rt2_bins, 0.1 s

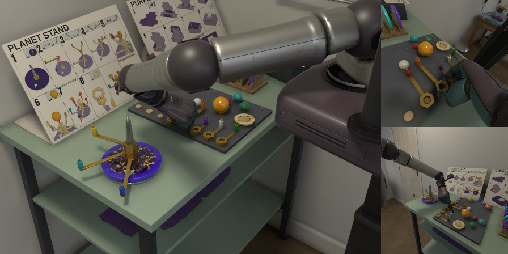R 507 80 37, 27 -33 -91, -78 -63 0, 12, tips 14 28 124, 17 66 125, 7 44 68, -10 40 60, -21 39 55. Base. Camera -308 833 764, 60 -57 -56, -69 -72 0

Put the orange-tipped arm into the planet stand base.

0 127 138 144 128 128 135 255 128 128 128 128 128 128 128 128 127 128 128 127 128 128 128 128 128 128
